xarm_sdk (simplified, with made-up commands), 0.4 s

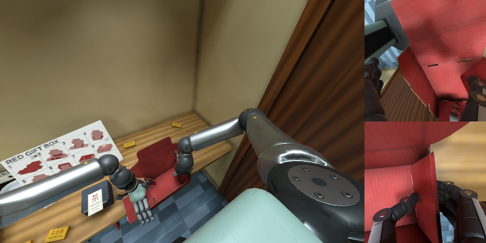R 450 -239 817, 29 -9 -95, 3 -99 11, 24, tips 0 -20 142, 23 21 145, 0 22 145, -23 22 146. L 397 -15 837, -24 -25 -94, 92 -35 -14, 126, tips 0 88 137, 23 -87 139, 0 -87 139, -23 -87 139. Base. Camera 125 -44 1548, 64 -39 -66, -52 -86 0
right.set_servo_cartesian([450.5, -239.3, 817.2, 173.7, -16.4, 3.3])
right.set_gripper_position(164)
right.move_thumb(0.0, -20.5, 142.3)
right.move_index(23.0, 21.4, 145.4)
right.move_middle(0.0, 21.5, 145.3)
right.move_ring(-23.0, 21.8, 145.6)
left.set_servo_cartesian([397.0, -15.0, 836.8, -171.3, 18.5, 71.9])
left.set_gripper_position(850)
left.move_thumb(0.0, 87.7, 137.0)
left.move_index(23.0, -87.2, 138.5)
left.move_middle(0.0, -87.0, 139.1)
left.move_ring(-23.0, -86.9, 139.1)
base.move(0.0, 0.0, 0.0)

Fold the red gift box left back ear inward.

right.set_servo_cartesian([451.1, -241.3, 810.7, 173.4, -16.1, 3.3])
right.set_gripper_position(62)
right.move_thumb(0.0, 5.4, 130.2)
right.move_index(23.0, 6.4, 141.2)
right.move_middle(0.0, 7.1, 141.1)
right.move_ring(-23.0, 10.0, 142.1)
left.set_servo_cartesian([424.2, -39.4, 831.4, -171.2, 18.5, 71.9])
left.move_thumb(0.0, 88.7, 137.0)
left.move_index(23.0, -86.6, 138.3)
left.move_middle(0.0, -86.5, 139.0)
left.move_ring(-23.0, -86.4, 139.0)
base.move(0.0, -0.1, 0.0)
